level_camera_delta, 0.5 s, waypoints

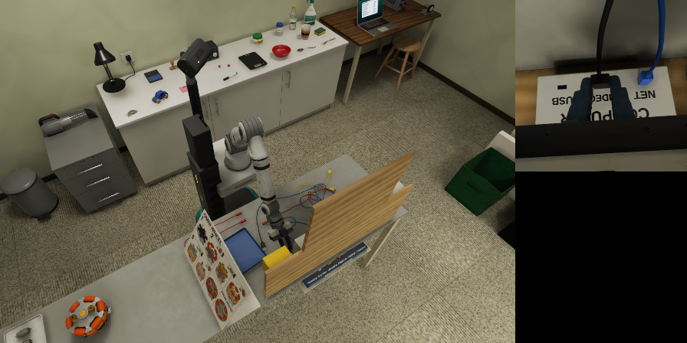R 135 1405 642, 38 68 -62, 86 0 52, 20. Base. Camera 1481, 0 78 62, 100 1 0

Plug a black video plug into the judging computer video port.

R510509483500500500480 B500500500
